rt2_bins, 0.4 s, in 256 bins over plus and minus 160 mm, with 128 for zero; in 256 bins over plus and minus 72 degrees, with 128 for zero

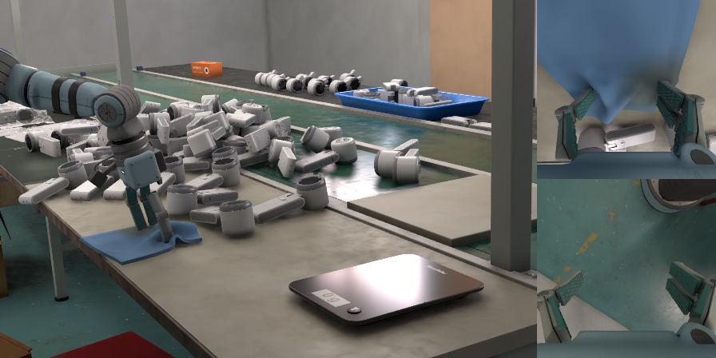R 430 -355 847, 0 0 -100, 0 100 0, 120. L 297 501 764, 14 16 -98, -70 71 2, 97. Camera 908 -738 1163, -30 93 -23, 95 29 -6

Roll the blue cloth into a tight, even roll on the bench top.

0 128 128 128 128 128 128 0 102 150 128 128 128 128 52
